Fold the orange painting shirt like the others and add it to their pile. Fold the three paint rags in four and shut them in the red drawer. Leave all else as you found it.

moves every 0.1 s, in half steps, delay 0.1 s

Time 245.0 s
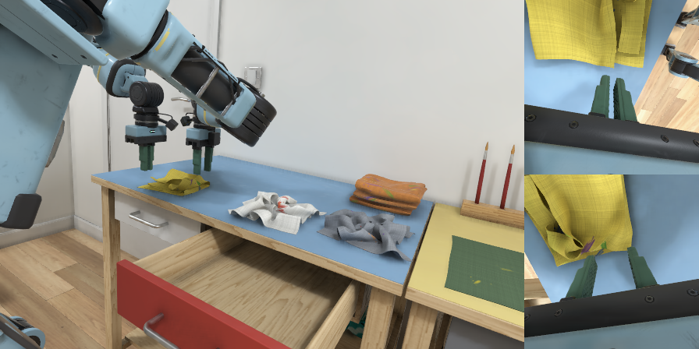C514 R459560481500600500542500591044e490512411 L417562480500600500449500414008e352473504

R497500501
hold
hold
hold
hold
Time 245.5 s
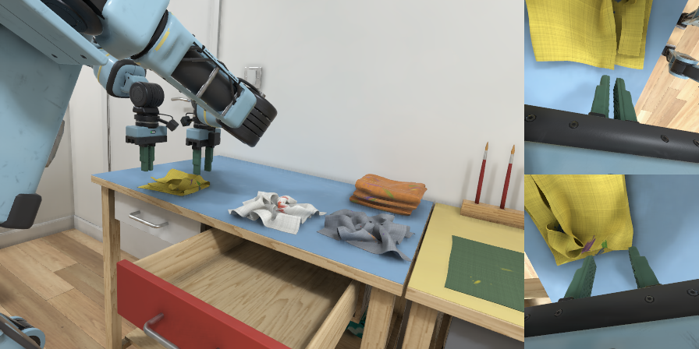C514 R459560481500600500542500591047e490512411 L417562480500600500449500414008e351473504

R489500465500500500497 L504506479503486499503
R477500430500502500495 L508512456504472498503
R474502413 L511514444506468499496
R474500420 L511512448507470497500
R484504450 L504516470504482498500
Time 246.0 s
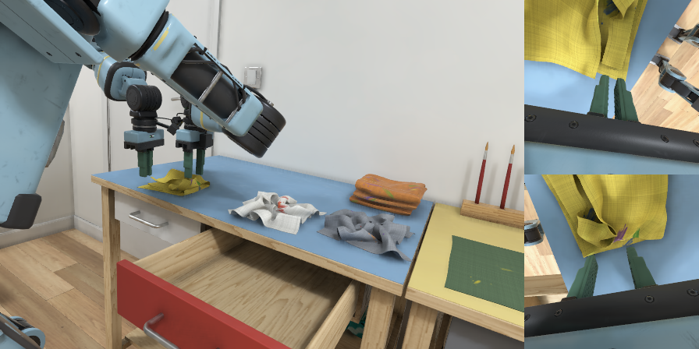C514 R454560467500600501543499590042e494516404 L419565471501600504466504406004e356475503

R494508482 L501520491
R498510499 L500522500
R501508503 L500520500500500500500
R500508500 L500520500
R500508500 L500518500e507506497
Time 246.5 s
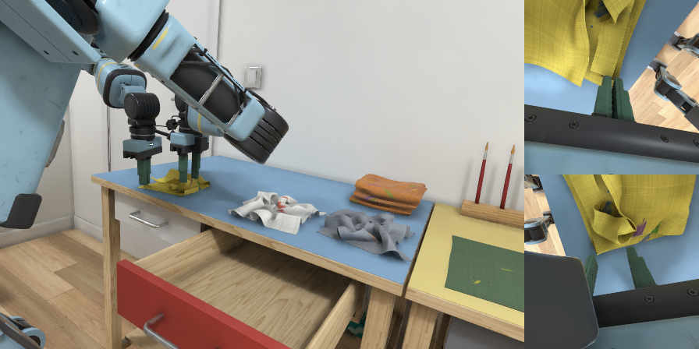C514 R453562463500600500543500590042e495518400 L419570469502600505471506404003e359479502

L500512500
hold
hold
R500508500 L501504506500500500510
R500516500 L503504511500500500521
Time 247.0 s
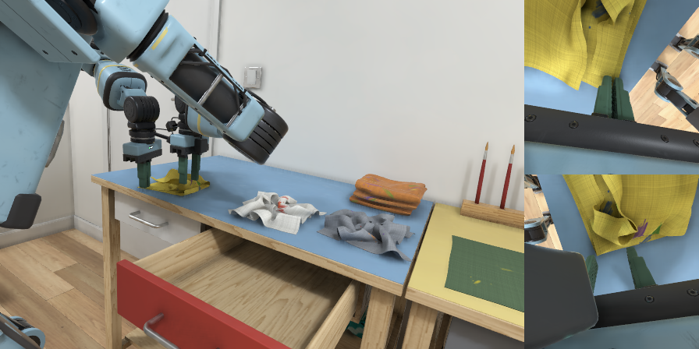C514 R453563463500600500543500590042e495518400 L419571469502600505471506404004e360480501

R500520500 L503504514
R500520500 L503502514499500502509
R500518500 L502502513
R500516500 L503502511497500501509
R500514500 L503502511
